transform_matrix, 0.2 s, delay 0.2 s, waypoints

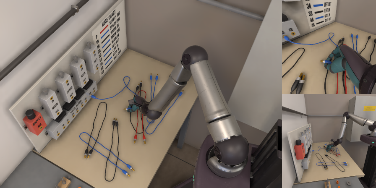R 529 -286 13, 55 10 -83, 17 -98 0, 1, tips 17 35 124, 16 59 125, 6 44 66, -10 40 59, -21 40 53. Base. Camera 245 507 1280, 16 -57 -80, -96 -27 0
matrix: 0.816 0.174 0.551 0.529 0.145 -0.985 0.095 -0.286 0.560 0.002 -0.829 0.013; gripper: 0.001; thumb: 0.017 0.035 0.124; index: 0.016 0.059 0.125; middle: 0.006 0.044 0.066; ring: -0.010 0.040 0.059; little: -0.021 0.040 0.053
base: 0.000 0.000 0.000

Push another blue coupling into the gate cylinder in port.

matrix: 0.819 0.178 0.545 0.528 0.146 -0.984 0.101 -0.287 0.555 -0.003 -0.832 0.012; gripper: 0.000; thumb: 0.016 0.046 0.120; index: 0.017 0.048 0.122; middle: 0.006 0.045 0.062; ring: -0.010 0.042 0.057; little: -0.021 0.041 0.052
